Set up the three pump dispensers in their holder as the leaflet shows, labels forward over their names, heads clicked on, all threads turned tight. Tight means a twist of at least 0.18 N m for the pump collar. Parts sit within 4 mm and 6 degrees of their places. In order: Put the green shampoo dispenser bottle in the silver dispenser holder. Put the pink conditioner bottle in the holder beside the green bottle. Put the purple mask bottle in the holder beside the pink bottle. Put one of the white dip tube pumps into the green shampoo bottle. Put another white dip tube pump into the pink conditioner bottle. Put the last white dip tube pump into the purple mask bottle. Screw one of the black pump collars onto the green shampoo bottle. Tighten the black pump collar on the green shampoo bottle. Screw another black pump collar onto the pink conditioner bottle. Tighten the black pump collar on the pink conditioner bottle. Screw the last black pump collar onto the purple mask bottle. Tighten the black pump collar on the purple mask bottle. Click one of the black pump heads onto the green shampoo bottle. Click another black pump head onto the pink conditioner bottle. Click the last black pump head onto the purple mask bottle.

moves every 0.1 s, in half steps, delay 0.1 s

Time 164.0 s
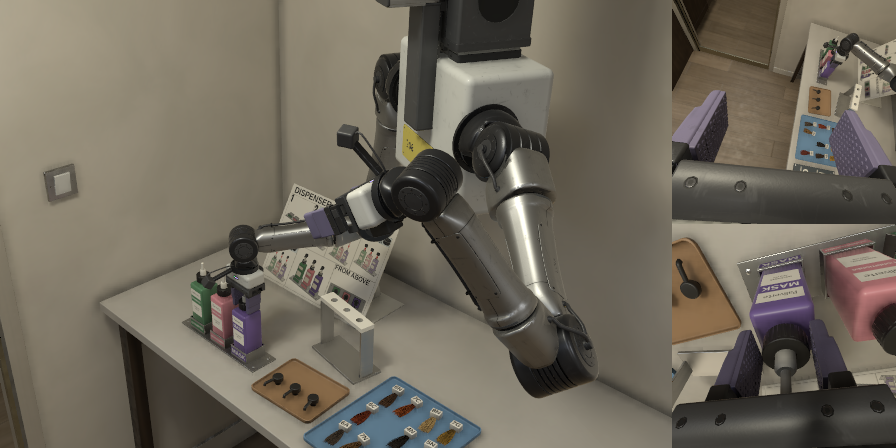C528 R446788686500600501426500567046e526726695 L500633514436551557565497576094e579675485

R500500500498462500500
R500500500
R500500500500498500500
hold
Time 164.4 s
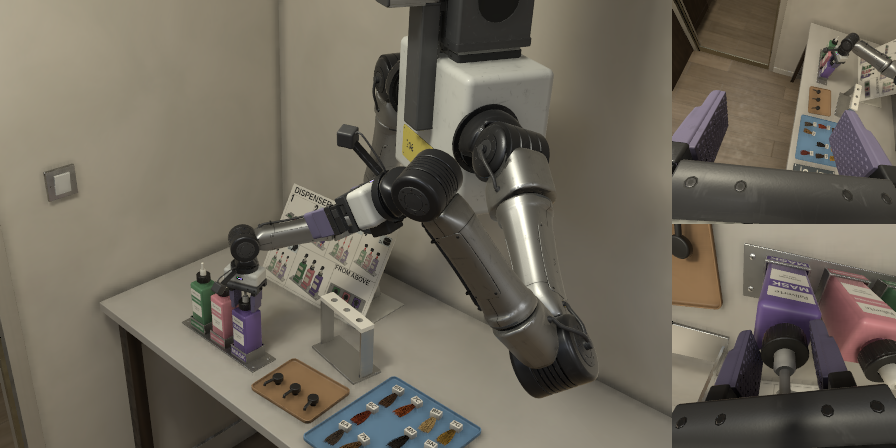C528 R446788686500600500409500540046e525724701 L500633514436551557565497576094e579675485

hold
R500500500500500500487
hold
hold
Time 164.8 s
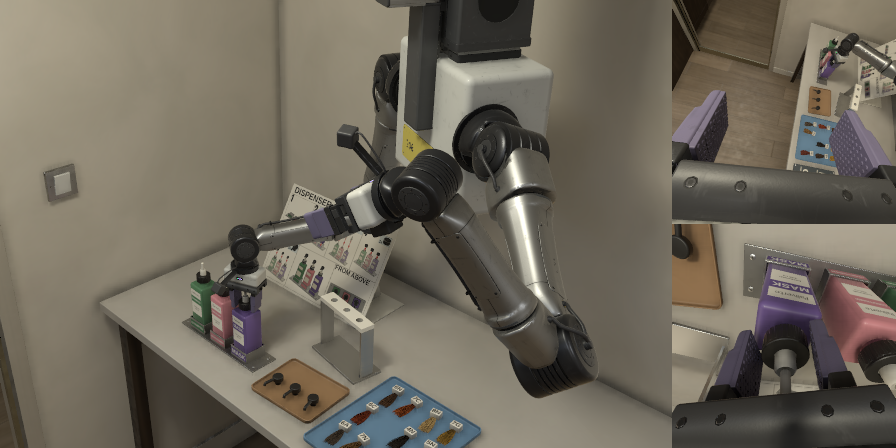C528 R446788686500600500409500540040e525724701 L500633514436551557565497576094e579675485

hold
hold
hold
R500500500500510500495e498498502
R500500500500526500500
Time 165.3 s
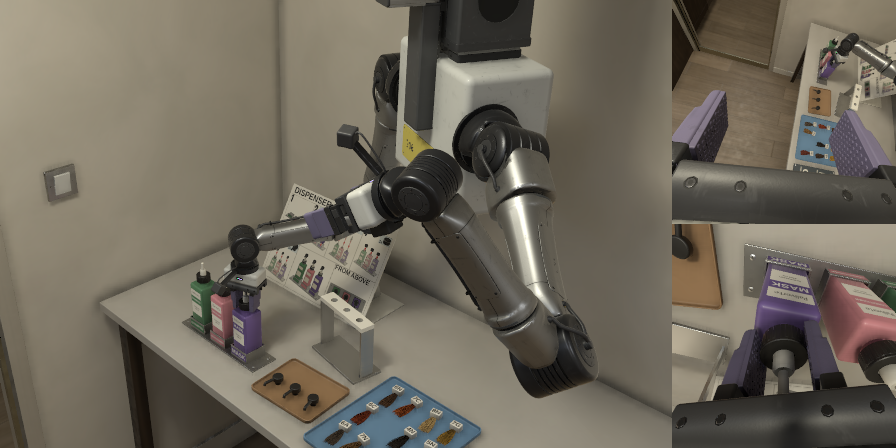C528 R446788686500600500409500541037e525724701 L500633514436551557565497576094e579675485

R500500500500540500500
R500500500500548500500
R500500500500552500500
R500500500500556500500
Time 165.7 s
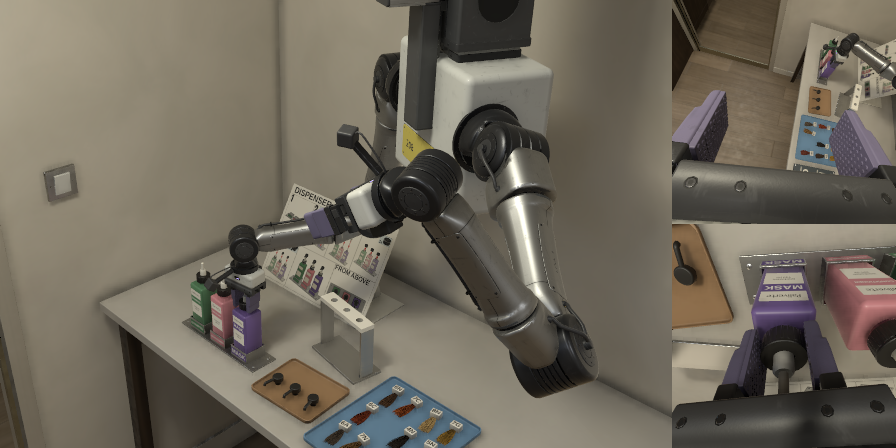C528 R446788686500600500428500569037e526725695 L500633514436551557565497576094e579675485

R502500500500554500500
R502500500500548500500
R502500500500534500500
R500500500500516500500
